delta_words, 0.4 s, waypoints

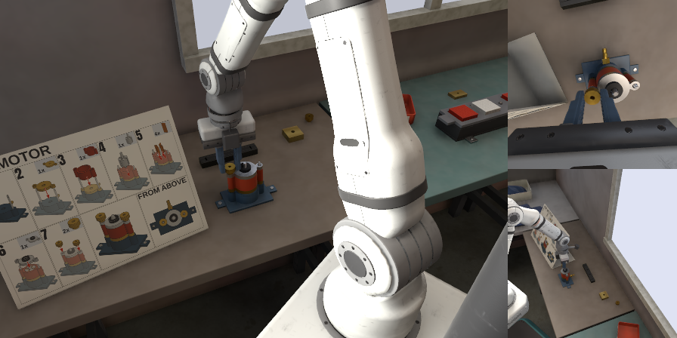R -69 584 699, 0 100 0, 96 0 29, 24. Camera 698, -2 65 76, 100 3 0

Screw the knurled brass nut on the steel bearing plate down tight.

R near 1 cw 53 close 24
